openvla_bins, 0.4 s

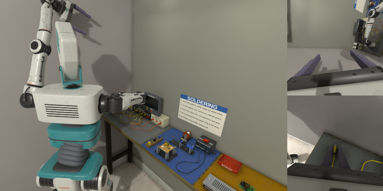R -327 176 1514, -49 67 56, 53 -28 80, 24. L -416 -518 1080, 65 24 72, -15 97 -19, 128. Base. Camera 1516, 4 -94 -34

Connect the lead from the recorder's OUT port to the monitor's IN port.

128 130 129 127 128 128 8 128 128 128 128 128 128 255 128 128 128
